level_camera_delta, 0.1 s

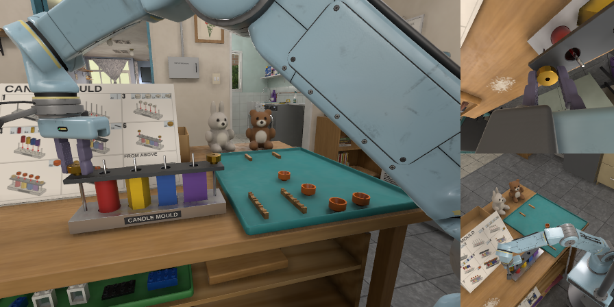R -286 119 379, 0 100 -1, 98 0 -21, 29. Base. Camera 232, 0 25 97, 100 1 0

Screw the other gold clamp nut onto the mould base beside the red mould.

R502501507501555499494 B500500500
